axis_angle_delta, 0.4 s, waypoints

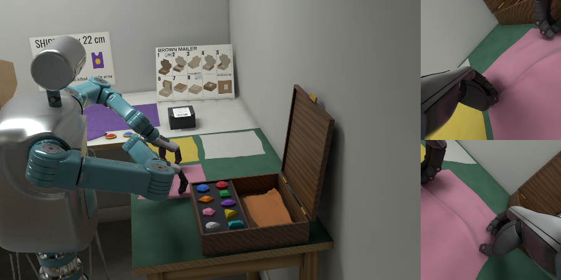R 415 89 20, 4 0 -100, 100 -5 4, 34, tips 15 23 125, 21 72 125, 4 72 125. L 424 283 14, 2 0 -100, -100 5 -2, 0, tips 17 -42 122, 21 -56 125, 5 -53 123. Base. Camera 342 -1460 899, 13 90 -41, 99 -16 -5

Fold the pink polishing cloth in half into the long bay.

right position: 0.0 0.0 -0.8; gripper: 3.4; thumb: 0.0 0.0 0.0; index: 0.0 0.0 0.0; middle: 0.0 0.0 0.0
left position: 0.0 0.0 -0.2; rotation: 0.22 0.97 0.10 0.1; thumb: 0.1 -1.3 -0.5; index: -0.1 1.1 -0.4; middle: 0.0 0.2 -0.1
base: 0.0 0.0 0.0
